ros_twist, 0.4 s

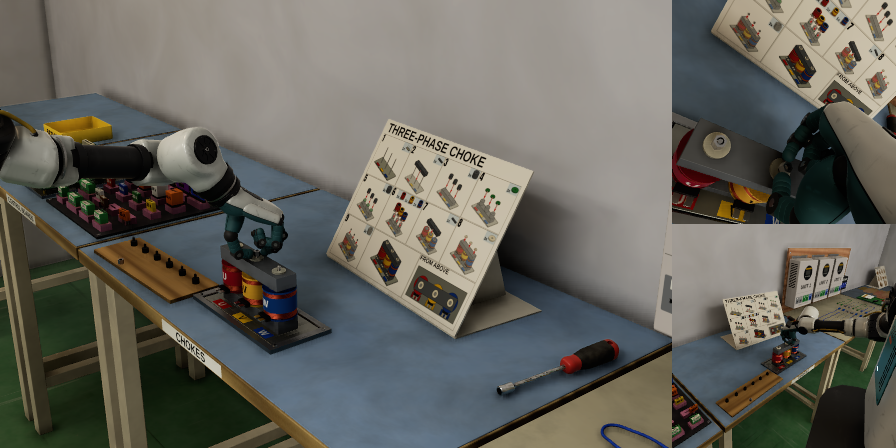R 387 -629 101, -1 -1 -100, 85 -52 0, 4, tips 17 33 106, 18 61 108, 6 43 70, -10 40 62, -22 40 56. Base. Camera -654 -1461 663, 78 51 -35, 54 -84 -1

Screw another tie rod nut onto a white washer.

twist: {linear: {x: 0.002, y: 0.000, z: -0.001}, angular: {x: -0.01, y: 0.01, z: 1.03}}
gripper: {position: 0.004}
thumb: {thumb_x: 0.000, thumb_y: 0.000, thumb_z: 0.000}
index: {index_x: 0.000, index_y: 0.000, index_z: 0.000}
middle: {middle_x: 0.000, middle_y: 0.000, middle_z: 0.011}
ring: {ring_x: 0.000, ring_y: 0.000, ring_z: 0.005}
little: {little_x: 0.000, little_y: 0.000, little_z: 0.003}
cmd_vel: {linear: {x: 0.000, y: 0.000}, angular: {z: 0.000}}
